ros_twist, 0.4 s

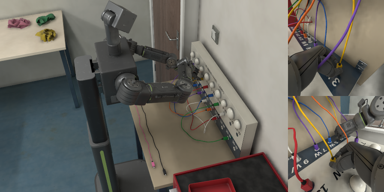R 567 167 171, 72 -29 -63, -1 91 -42, 5, tips 17 29 104, 14 54 105, 6 38 53, -8 37 47, -18 35 42. L 562 322 55, 72 30 -63, -1 91 42, 8, tips 13 -24 104, 13 -54 105, 5 -36 60, -8 -34 53, -18 -33 47. Base. Camera -54 -1282 1440, 13 73 -67, 97 -23 -6

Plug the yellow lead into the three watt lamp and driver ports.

right_twist: {linear: {x: -0.063, y: 0.023, z: 0.052}, angular: {x: 0.00, y: 0.00, z: 0.00}}
right_gripper: {position: 0.014}
right_thumb: {thumb_x: -0.006, thumb_y: -0.019, thumb_z: 0.000}
right_index: {index_x: -0.002, index_y: 0.014, index_z: 0.001}
right_middle: {middle_x: 0.000, middle_y: -0.001, middle_z: 0.014}
right_ring: {ring_x: 0.000, ring_y: -0.004, ring_z: 0.012}
right_little: {little_x: 0.000, little_y: -0.004, little_z: 0.011}
left_twist: {linear: {x: -0.060, y: -0.023, z: 0.053}, angular: {x: 0.00, y: 0.00, z: 0.00}}
left_gripper: {position: 0.014}
left_thumb: {thumb_x: -0.001, thumb_y: -0.001, thumb_z: 0.000}
left_index: {index_x: -0.001, index_y: 0.000, index_z: 0.000}
left_middle: {middle_x: 0.000, middle_y: 0.000, middle_z: 0.000}
left_ring: {ring_x: 0.000, ring_y: 0.001, ring_z: 0.004}
left_little: {little_x: -0.001, little_y: 0.000, little_z: 0.002}
cmd_vel: {linear: {x: -0.001, y: 0.000}, angular: {z: 0.002}}
